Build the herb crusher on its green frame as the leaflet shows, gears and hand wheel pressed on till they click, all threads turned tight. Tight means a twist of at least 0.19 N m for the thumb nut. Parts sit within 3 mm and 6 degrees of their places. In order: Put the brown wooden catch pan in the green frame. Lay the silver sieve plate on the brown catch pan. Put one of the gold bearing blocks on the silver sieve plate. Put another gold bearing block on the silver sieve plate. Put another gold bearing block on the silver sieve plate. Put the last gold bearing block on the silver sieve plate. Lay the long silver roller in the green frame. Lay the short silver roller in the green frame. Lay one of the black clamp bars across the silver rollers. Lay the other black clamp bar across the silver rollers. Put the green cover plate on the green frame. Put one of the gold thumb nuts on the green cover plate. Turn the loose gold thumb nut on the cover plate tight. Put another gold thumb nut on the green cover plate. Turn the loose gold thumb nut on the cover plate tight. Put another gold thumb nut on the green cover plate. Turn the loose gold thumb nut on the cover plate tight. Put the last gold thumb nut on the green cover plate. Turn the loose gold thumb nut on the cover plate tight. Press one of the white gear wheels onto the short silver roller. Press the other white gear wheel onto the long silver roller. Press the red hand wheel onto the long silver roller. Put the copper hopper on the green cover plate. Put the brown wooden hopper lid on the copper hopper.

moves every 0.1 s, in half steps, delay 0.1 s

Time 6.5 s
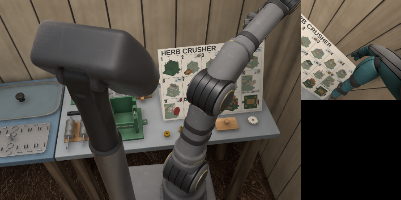C548 R574641442500600500494500600081t513490603i518589604m503590605e528617361

hold
Rt500506501i500494501m500494500
Rt500511501i500489501m500488500
Rt500511501i500488501m500488500
Rt500511500i500490500m500488500
Rt500507500i500497500m500498500
Rt501523499i500486500m500493500
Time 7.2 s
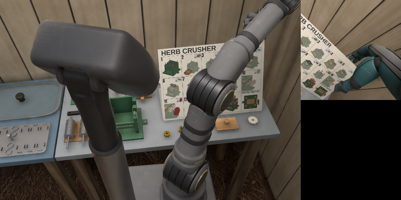C548 R574641442500600500494500600058t513504605i518575606m503575605e528617361

Rt500502500i500500499m500499500
Rt501516498i500489499m500492499
Rt500491500i500504500m500499500
Ri500503500m500501500
Rm500503500
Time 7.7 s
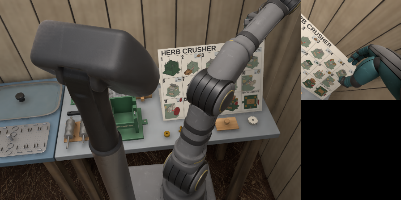C548 R574641442500600500494500600043t513514604i518568605m503570605e528617361

hold
hold
hold
B500498500
B501490500
R502500501 B502475500
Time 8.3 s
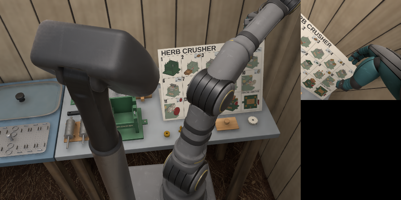C548 R574641442500600500494500600054t513506605i518572605m503573605e529617361

B503459500
B504448500
B504446500
B504452500
B503465500
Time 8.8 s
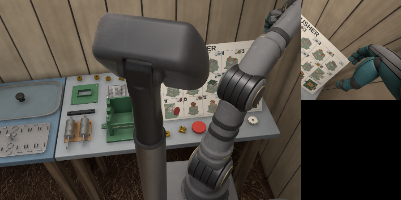C548 R597641445500600500494500600054t513506605i518573605m503573605e553617364

B502482500
R492498500
hold
hold
hold
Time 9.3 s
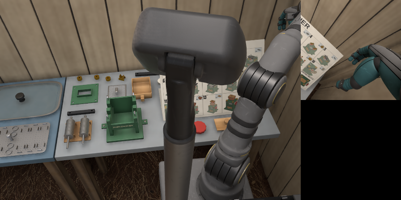C548 R603641446500600500494500600054t513506605i518573605m503573605e557617365

hold
hold
R461502497501500502500
R420506493
R375516488503498503500
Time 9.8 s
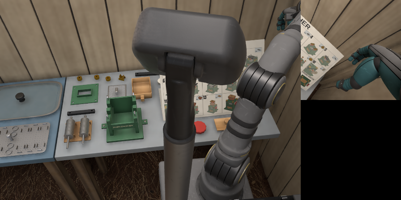C548 R596642445499600500494500600054t513506605i518573605m503573605e554616362

R351526485
R339536486
R335544488501500502500
R336548490501500502500
R338554491
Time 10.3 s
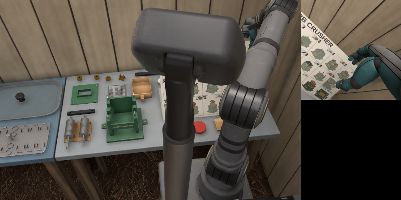C548 R566649443498600502493498600054t513506605i518573605m503573605e541615345

R339556495501498504500
R342560496
R343564498e472508471
R344568502e474506483
R347574505501500502500
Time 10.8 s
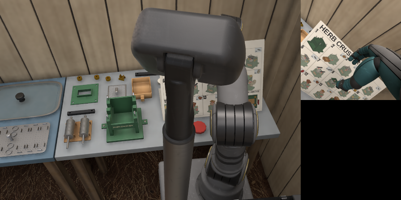C548 R530663442497600502493497600055t513506605i518573605m503573605e535616337

R350578508
R353584511501498504500
R360586515
R390572517
R421554516
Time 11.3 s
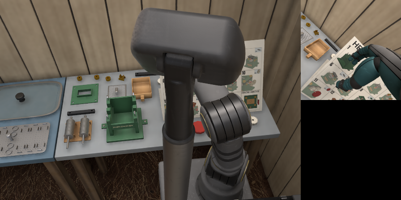C548 R503679444497600503492497600055t513506605i518573605m503573605e533616343

R446540514
R458536513
R462536512
R461536510e564498581
R459534515501500504500e585506601
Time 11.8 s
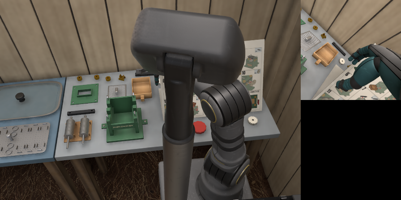C548 R494687446496600502492497600055t513506605i518573605m503573605e537615354

R456540522e581518615
R454548527503500503500e546528609
R454558527e515532598
R453568531502500501500e496538595
R451592544502500501500e483552608
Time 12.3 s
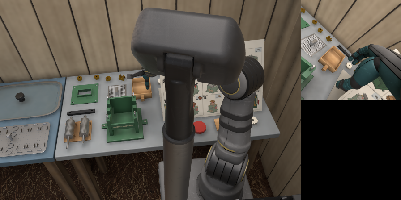C548 R485696451495600503492496600055t513506605i518573605m503573605e547620376

R454612556e472566613
R467618562e471570603
R483600553502498501500
R494562535
hold
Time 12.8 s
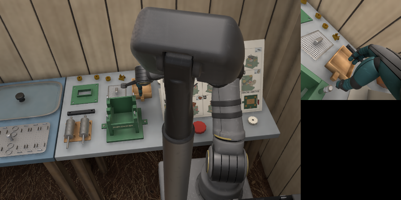C548 R478717461494600504492496600055t513506605i518573605m503573605e542632395

hold
hold
hold
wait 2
R504496501
R505496503
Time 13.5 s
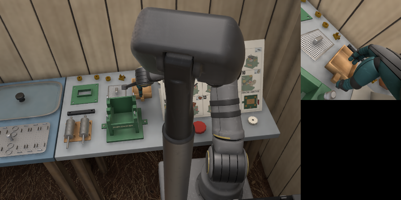C548 R478718462494600505492495600055t513506605i518573605m503573605e542633395

hold
hold
hold
R502524499500502500500t500502500i500498500m500498500
R503548497t500505500i500494500m500495500
R503566497
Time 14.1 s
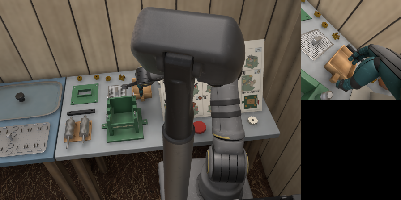C548 R478719462494600505492495600053t513506605i518572605m503572605e541634396

R501566498t500504500i500495500m500495500
R502556499t500504500i500495500m500495500
R502544499t500504500i500495500m500495500
R502526499t500504500i500495500m500495500
Rt500504500i500495500m500495500
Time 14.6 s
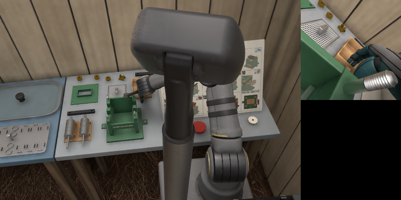C548 R479731462494600505492495600039t513513605i518563605m504564605e539638400

Rt499504500i500495500m500496500
Rt499504500i500495500m500496500
Rt500505500i500495500m500496500
Rt500505500i500495500m500496500
Rt500505500i500495500m500496500
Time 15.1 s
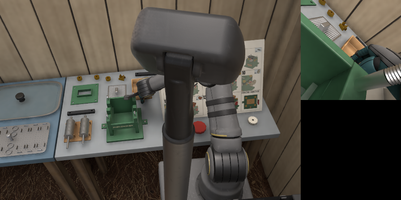C548 R479732462494600505492495600027t513518605i518557605m504558605e539638401

Rt500500499i500500499m500495500
Rt501507498i500496498m500499499
Rt501515496i500492497m500498498
Rt502521495i499488497m500497498
Rm500495498
Rt501518496
hold
Rt502517495
hold
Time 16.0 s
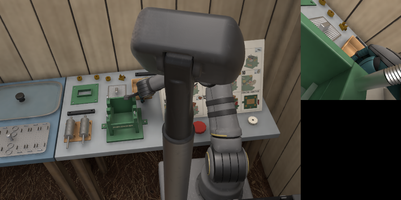C548 R479732462494600505492495600023t512521604i517556605m503557605e539638401

hold
R502494501
R502490501
R502486501
R502486499
R502488499
R502490499
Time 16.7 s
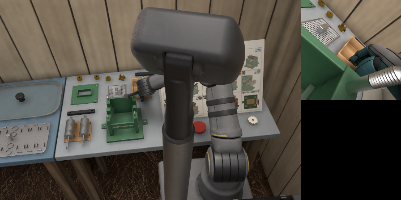C548 R479730462494600505492495600023t513521604i517556605m503557605e539637400

hold
hold
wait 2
Re493496496
R500500500e471484482
Re450476467
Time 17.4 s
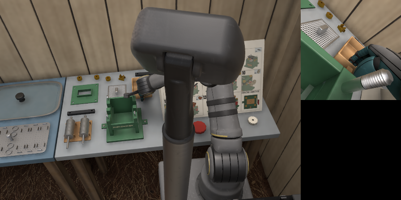C548 R479730462494600505492495600023t513521604i517556605m503557605e538636399

R500498500e439472458
Re437476457
Re439480458
Re441486457
Re442490459
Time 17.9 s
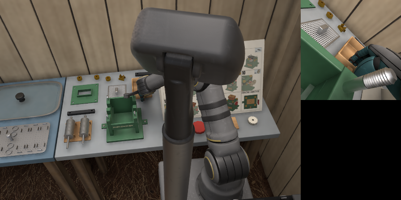C548 R479730462494600504492495600023t513521604i517556605m503557605e526632390

Re444494461
Re447498464
Re452502465
Re455504468
R500494500e462504472
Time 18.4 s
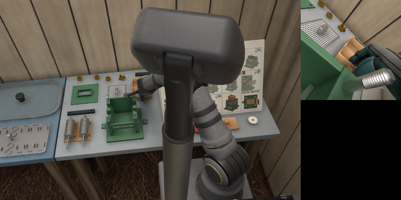C548 R479730462494600504492495600023t513521604i517556605m503557605e515631383

R502476499e489492478
R503454497
R507424488t501517495i500487496
R507402475501500502500
R510388457
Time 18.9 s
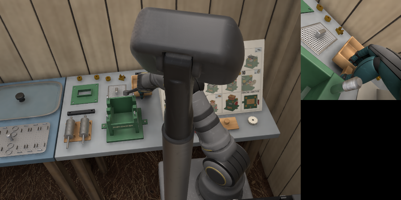C548 R479722461494600505493495600023t513521604i517556605m503557605e519627378

R512386444
R514388431
R515394424
R513406425
R512422429
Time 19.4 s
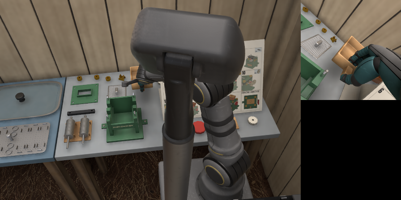C548 R481699448493600505493494600023t512521604i518556605m503557605e533617363

R509438439
R508450450
R506458456
R506464458500500500500
R507464454
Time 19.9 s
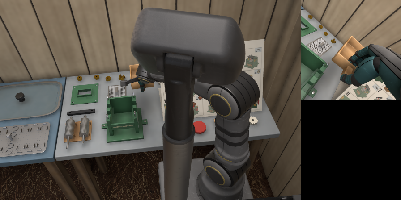C548 R483688437493600505492494600023t512521604i518556605m503557605e541614354

R506462446
R506456431
R505450415
R504452396
R502458382499500502500
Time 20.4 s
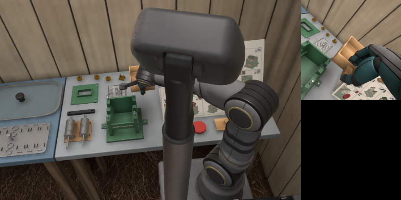C548 R484679423493600506492494600023t512521604i518556605m503557605e551615343

R496476376
R491496373
R482528380
R475554391
R466582410
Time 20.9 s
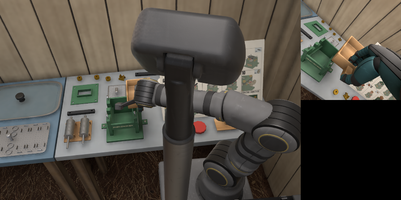C548 R481677398491599506492494600023t512521604i518556605m503557605e559618335

R464600429498498501500
R461612447
R461618462
R461620474
R459620483
